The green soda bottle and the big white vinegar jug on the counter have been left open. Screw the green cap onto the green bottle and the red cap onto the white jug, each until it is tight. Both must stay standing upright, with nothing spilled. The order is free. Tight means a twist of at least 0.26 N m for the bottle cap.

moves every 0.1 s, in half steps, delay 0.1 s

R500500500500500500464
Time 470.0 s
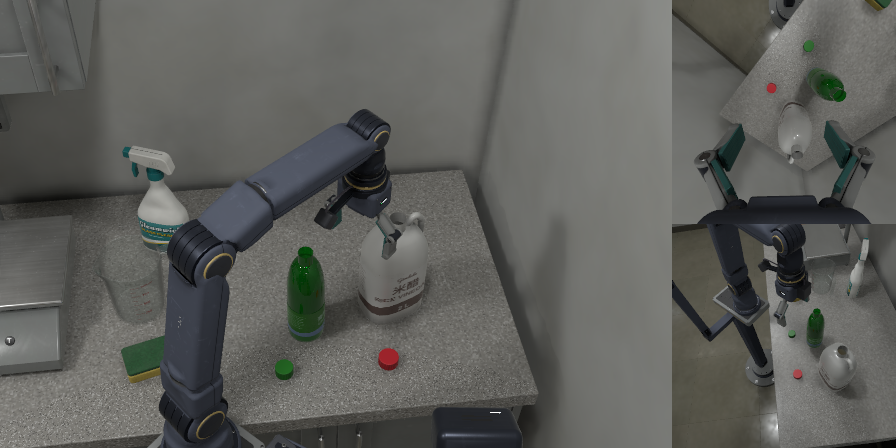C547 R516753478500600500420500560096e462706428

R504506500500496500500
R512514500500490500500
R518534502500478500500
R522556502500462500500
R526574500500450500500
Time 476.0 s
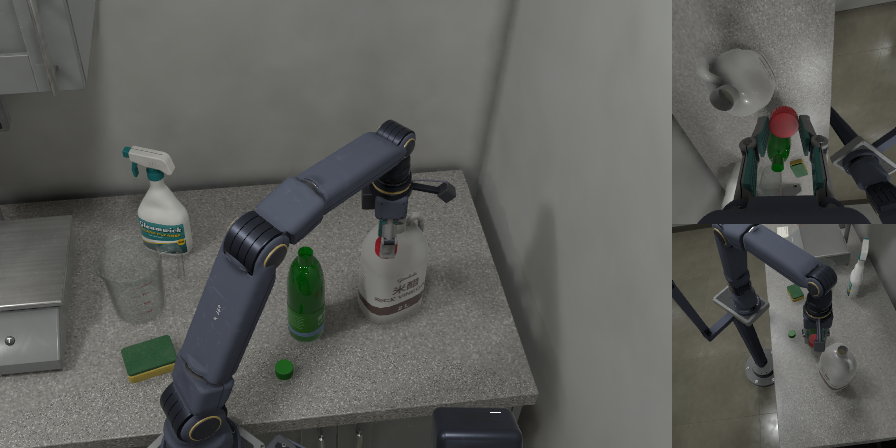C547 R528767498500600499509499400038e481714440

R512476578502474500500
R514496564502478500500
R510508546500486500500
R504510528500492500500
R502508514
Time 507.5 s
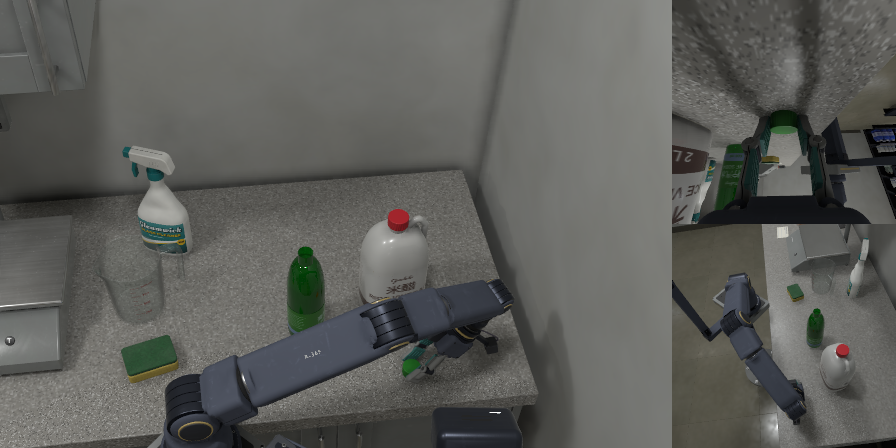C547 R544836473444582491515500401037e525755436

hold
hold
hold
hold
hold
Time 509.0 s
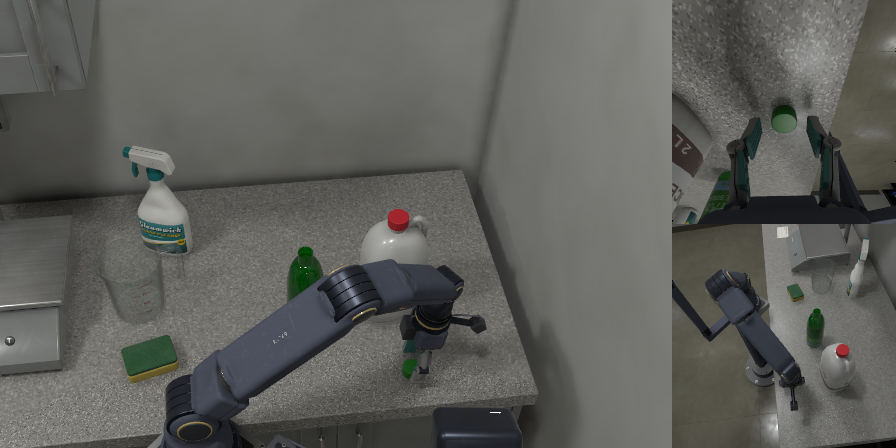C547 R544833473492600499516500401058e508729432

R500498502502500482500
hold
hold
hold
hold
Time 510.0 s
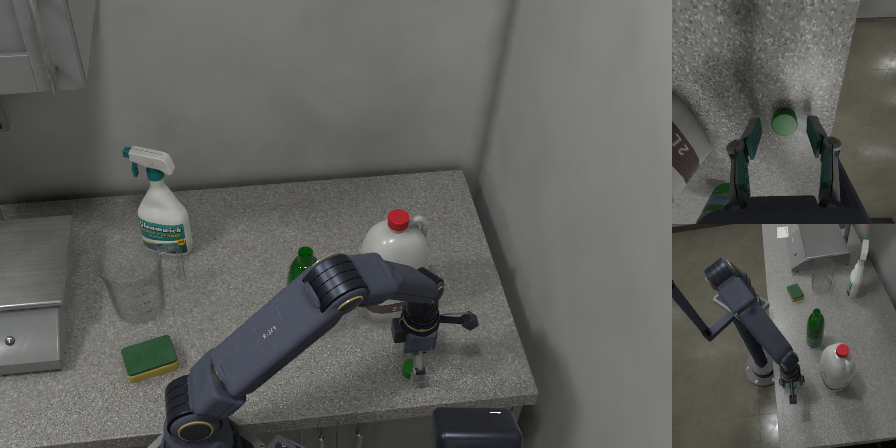C547 R543835473500600501516501401058e506727432

R498514500
hold
R500502500
R500500500500500500460
R500500500500500500460
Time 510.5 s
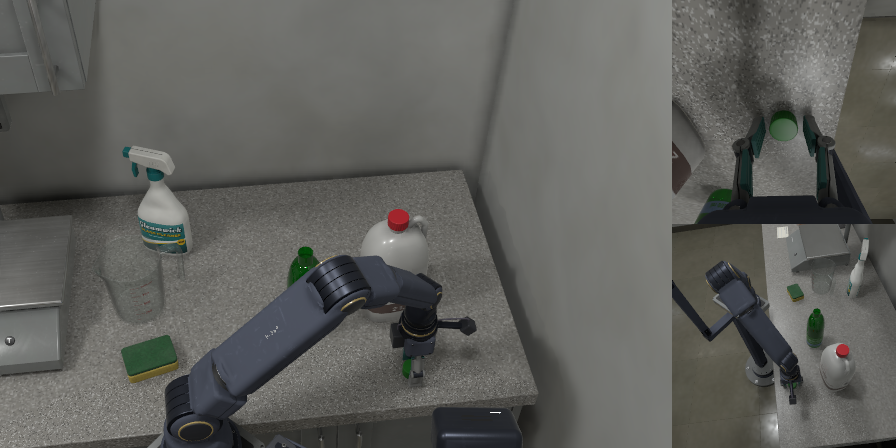C547 R543836473500600501516501401046e507728433

R500500500500500500460
R500500500500500500461
hold
hold
hold
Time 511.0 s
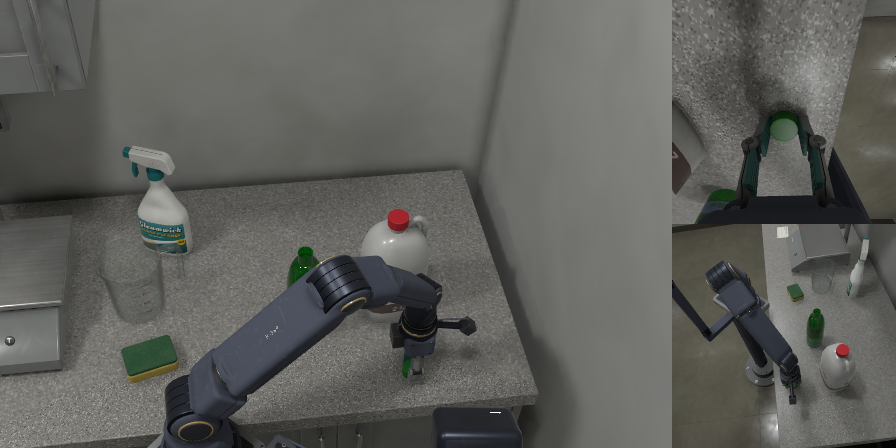C547 R543836473500600501516501401034e507728433

hold
hold
hold
R498482500498500500500
R494458502
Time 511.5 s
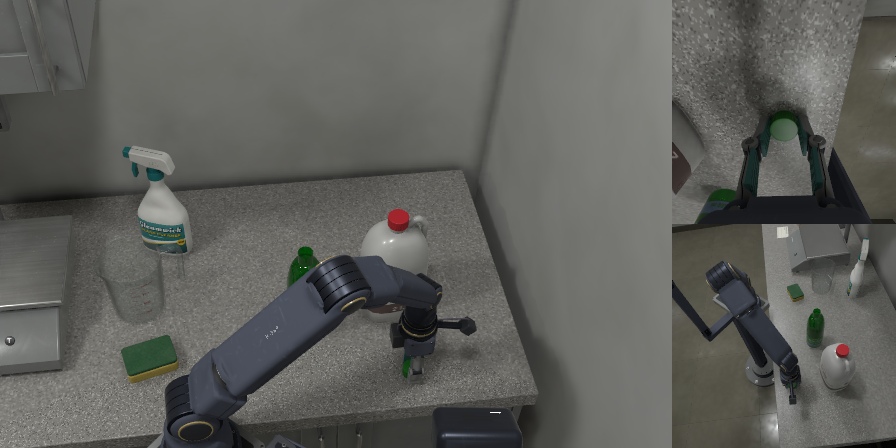C547 R543835473500600500516500401034e506727433

R486428508500498500500
R474404512500496500500
R460392516500492500500
R450390520500490500500
R442392524498488502500
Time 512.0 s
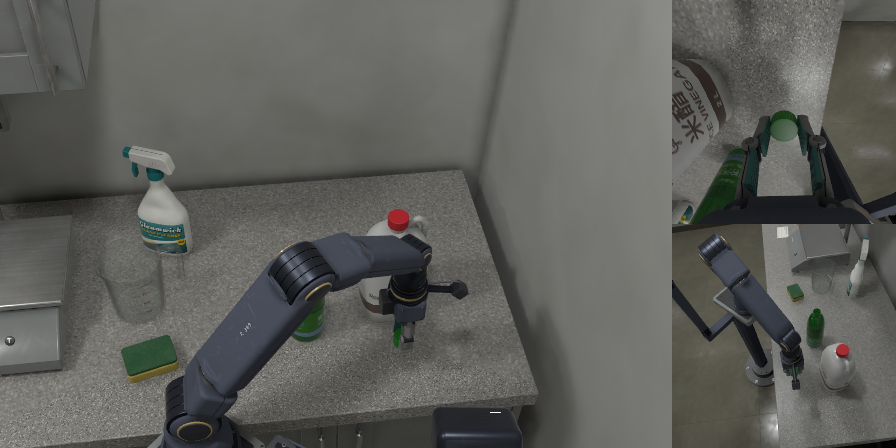C547 R534809477501600501521500402034e490715429

R438396526498486502500
R432400528500484502500
R426402530500484502500
R420408532500484502500
R416416536500484502500
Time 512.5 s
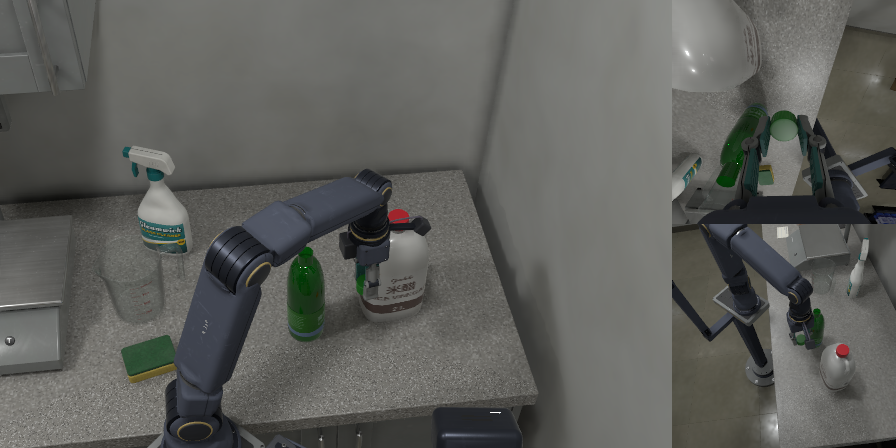C547 R515781485501600500535500406034e470707427

R410432538498484502500
R408450538498486502500
R420478534500488502500
R434500528500488502500
R454510518500492502500
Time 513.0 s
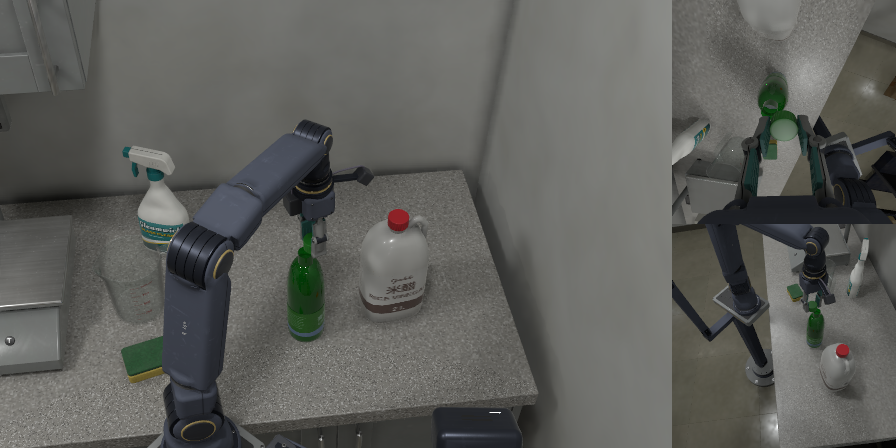C547 R492771494500600499547499412034e461706427

R472512510502496500500
R488508506
hold
R500500500
hold
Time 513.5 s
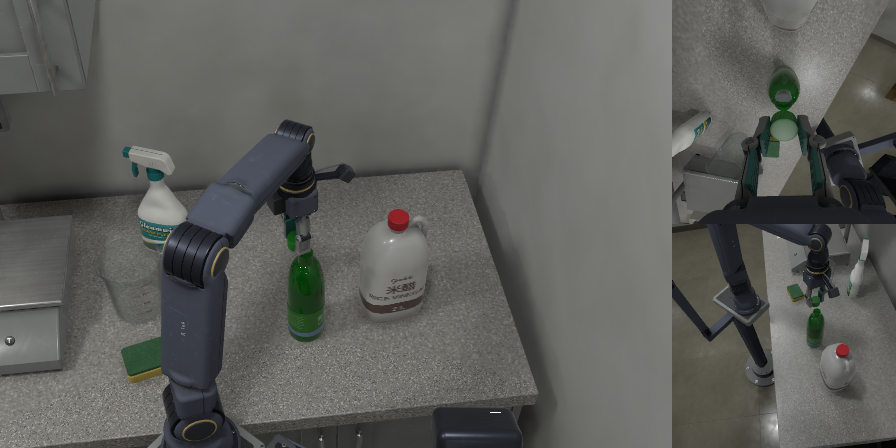C547 R489772495500600500548500412034e460706427

hold
R508504504
R516510510498500502500
R518518510
R514526508
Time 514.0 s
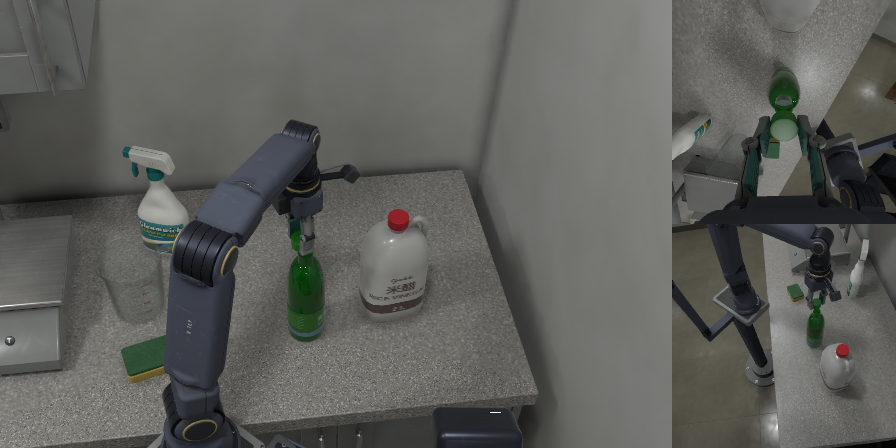C547 R491774497499600499548500412034e464707429

R506528504
R502524500
R500520500
R500516500
R500510500
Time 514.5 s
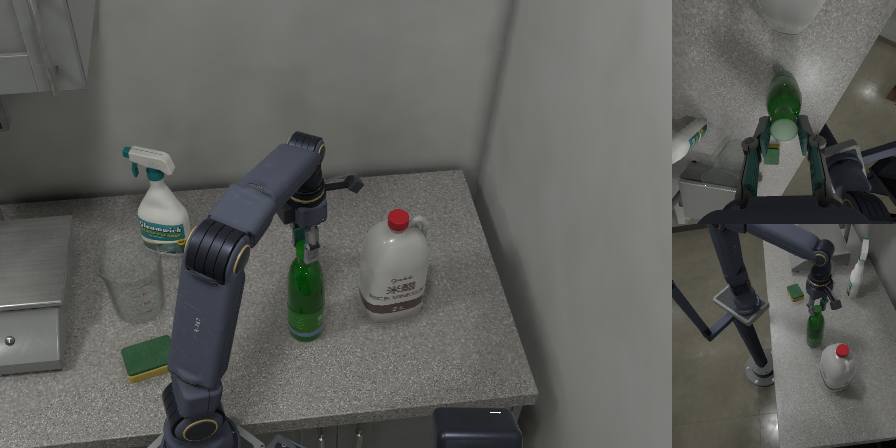C547 R492781497500600499548500413034e467707430

R500506500
hold
hold
hold
R500504500500506500500
